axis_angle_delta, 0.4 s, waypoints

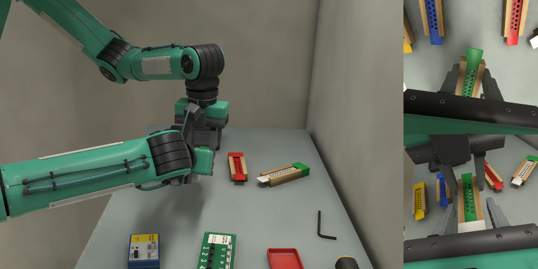R 609 -66 915, 17 87 -46, 98 -19 0, 54. L 618 -13 914, 0 0 -100, 98 -19 0, 39. Camera 667 -887 1304, -5 93 -37, 100 6 2

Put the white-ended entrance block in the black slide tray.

right position: -0.3 -1.4 2.1
left position: 0.0 0.2 0.0; rotation: 0.00 0.02 1.00 1.0; gripper: 2.9
